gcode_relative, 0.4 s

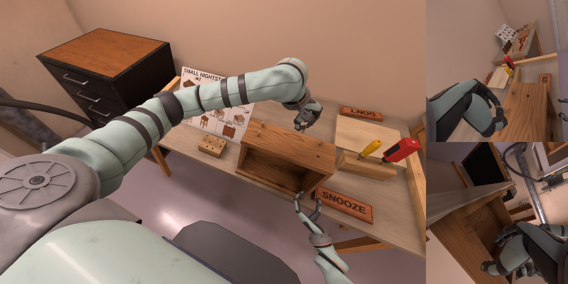R 429 -174 820, 96 2 28, -2 100 2, 42, tips 13 12 105, 17 67 106, 3 67 106. L 506 -49 1061, -7 -17 -98, -80 59 -4, 0, tips 15 -29 90, 16 -45 92, 6 -36 59. Base. Head 27 50. Camera 89 34 1440, 53 29 -80, 45 -89 -3

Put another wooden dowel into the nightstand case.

T1 G91 G1 X-0.1 Y-1.0 Z-0.2 A0.0 B0.0 C0.0 S42.4
T2 G91 G1 X-3.1 Y-69.8 Z-39.9 A5.5 B-4.4 C6.0 S0.0
